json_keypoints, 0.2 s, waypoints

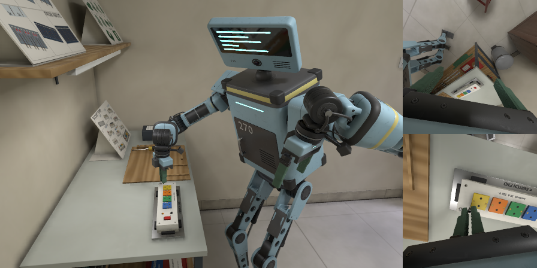R 451 -192 83, 0 0 -100, -3 100 0, 8. L 341 401 363, 4 -25 -97, 98 18 0, 110. Base. Camera 881 819 715, -49 -79 -35, -85 52 2
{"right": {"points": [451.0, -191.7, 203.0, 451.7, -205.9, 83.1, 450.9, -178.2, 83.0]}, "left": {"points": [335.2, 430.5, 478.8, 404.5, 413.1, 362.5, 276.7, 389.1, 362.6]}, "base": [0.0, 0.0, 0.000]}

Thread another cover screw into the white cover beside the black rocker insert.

{"right": {"points": [463.8, -142.8, 202.0, 466.8, -152.7, 82.1, 463.3, -133.1, 82.0]}, "left": {"points": [335.3, 430.7, 478.7, 404.7, 413.1, 362.5, 276.9, 389.1, 362.6]}, "base": [0.0, 0.1, 0.000]}
